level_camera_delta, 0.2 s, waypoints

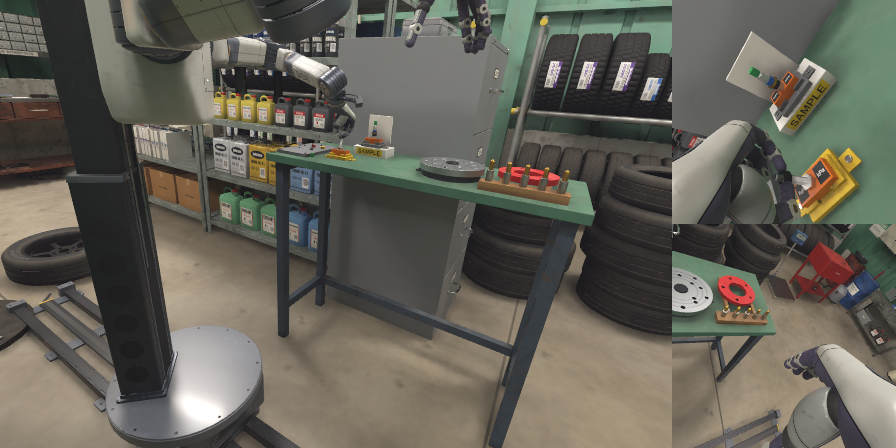R 182 -80 674, 0 100 0, 98 0 22, 96, tips 15 -12 123, 21 106 124, 4 106 125, -13 107 122, -28 104 102. L 28 176 1268, -19 96 21, -61 5 -79, 5, tips 18 -32 107, 19 -59 108, 6 -44 67, -10 -41 59, -21 -41 53. Base. Camera 1129, 2 38 93, 100 -5 0

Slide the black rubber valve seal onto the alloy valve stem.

R500500500 L500500500500500500496t500498499i500503498m500500500r500500501l500500500 B500500500
